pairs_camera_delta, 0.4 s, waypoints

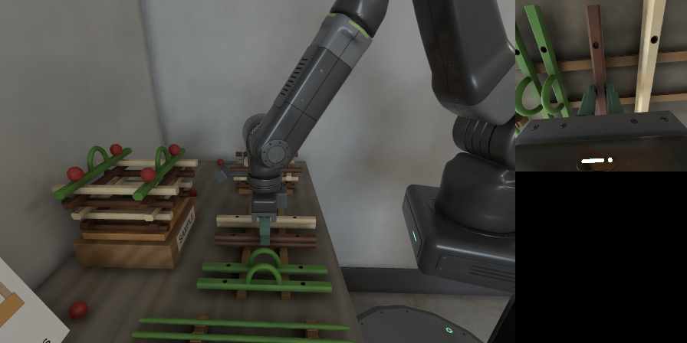R 16 140 569, 2 91 40, 5 -40 91, 17. Base. Camera 397, -1 -92 -40

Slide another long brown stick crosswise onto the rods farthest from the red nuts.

position x=+7 y=-64 z=+9 rotation rx=+0.0 ry=+9.8 rz=+4.5 grip=-8 | base forward=+0 left=+0 turn_left=+0.0
